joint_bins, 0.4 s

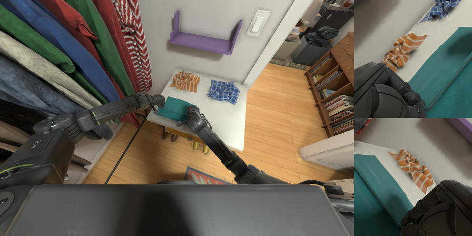R joints 12 15 -39 105 -16 -66 48, 516 -56 876, 27 -1 -96, 96 -2 27, 0, tips 13 33 105, 18 43 106, 4 39 106, -10 39 102, -24 40 92. L joints 55 37 -81 87 39 -34 32, 583 110 873, 14 -10 -98, -82 55 -17, 0, tips 13 -32 106, 19 -41 105, 4 -39 106, -11 -39 103, -23 -40 92. Torso joints 798. Base. Head 0 57. Camera 121 27 1457, 54 -2 -84, 0 -100 2

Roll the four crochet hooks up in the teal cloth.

127 128 128 129 127 128 128 0 128 128 128 128 128 128 128 128 128 128 128 128 128 128 128 94 120 180 129 128 108 90 0 128 128 128 128 128 128 128 128 128 128 128 128 128 128 128 128 128 128 128 128 128
